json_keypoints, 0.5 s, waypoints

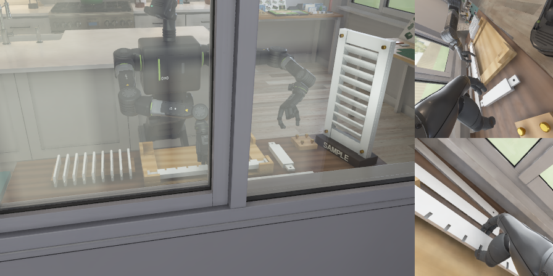R 591 40 825, -4 0 -100, 100 -6 -4, 37, tips 15 21 124, 23 72 126, 6 72 125, -10 43 56, -22 42 51. L 461 458 909, 42 5 -91, -11 99 0, 61, tips 15 -9 124, 24 -85 126, 6 -85 125, -10 -40 66, -22 -39 60. Base. Camera 1927 -368 1653, -86 26 -45, 28 96 1
{"right": {"points": [596.0, 39.7, 944.8, 562.7, 41.9, 826.2, 619.0, 38.4, 823.7], "thumb": [14.6, 20.9, 124.4], "index": [23.1, 72.4, 125.6], "middle": [5.8, 72.5, 125.1], "ring": [-9.9, 43.2, 55.6], "little": [-22.1, 41.7, 50.6]}, "left": {"points": [411.2, 452.5, 1018.1, 456.5, 498.3, 909.2, 465.7, 418.2, 909.1], "thumb": [15.0, -9.2, 124.4], "index": [24.1, -84.7, 125.6], "middle": [6.2, -84.9, 125.3], "ring": [-9.8, -39.9, 66.4], "little": [-21.7, -39.1, 60.0]}, "base": [0.0, 0.0, 0.000]}

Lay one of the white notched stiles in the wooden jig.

{"right": {"points": [596.4, 39.1, 959.7, 559.2, 41.4, 841.3, 622.7, 37.5, 838.4], "thumb": [14.8, 17.7, 124.7], "index": [23.2, 75.2, 125.8], "middle": [5.8, 75.2, 125.3], "ring": [-9.9, 43.4, 55.4], "little": [-21.7, 41.8, 50.6]}, "left": {"points": [411.3, 452.4, 1017.9, 456.7, 498.7, 909.0, 466.0, 418.0, 908.9], "thumb": [15.2, -8.8, 124.4], "index": [24.1, -84.9, 125.6], "middle": [6.1, -85.4, 125.4], "ring": [-9.7, -40.1, 66.0], "little": [-20.8, -39.3, 59.5]}, "base": [-0.1, 0.1, 0.000]}
